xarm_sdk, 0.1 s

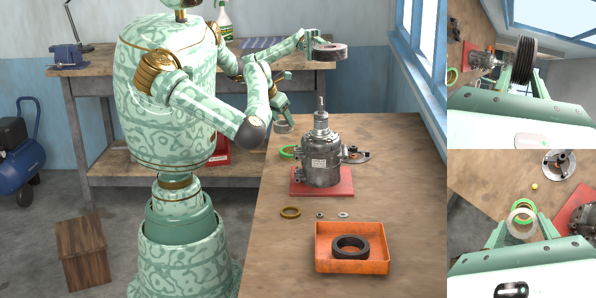R 381 75 146, 30 39 -87, 79 -61 0, 64. L 483 356 315, 48 -88 3, -2 3 100, 39. Base. Camera 680 -1615 797, -27 88 -40, 96 26 -7
right.set_servo_cartesian([380.6, 75.2, 145.9, -180.0, -29.6, 52.4])
right.set_gripper_position(494)
left.set_servo_cartesian([482.9, 355.7, 314.7, 88.0, -0.2, 28.7])
left.set_gripper_position(300)
base.move(0.0, 0.0, 0.0)

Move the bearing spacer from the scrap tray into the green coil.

right.set_servo_cartesian([378.5, 76.6, 96.3, -180.0, -30.0, 55.4])
right.set_gripper_position(404)
left.set_servo_cartesian([482.2, 355.0, 317.4, 86.6, -0.3, 28.8])
left.set_gripper_position(220)
